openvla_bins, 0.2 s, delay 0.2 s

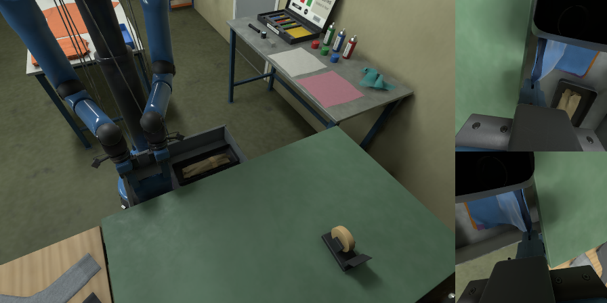R -352 125 904, 17 81 56, 39 47 -79, 3. L -242 86 936, 8 84 53, -42 -45 79, 3. Base. Camera 1007, 2 -63 -78

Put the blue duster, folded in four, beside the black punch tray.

130 137 134 128 128 128 0 129 137 134 129 128 128 1 128 128 128
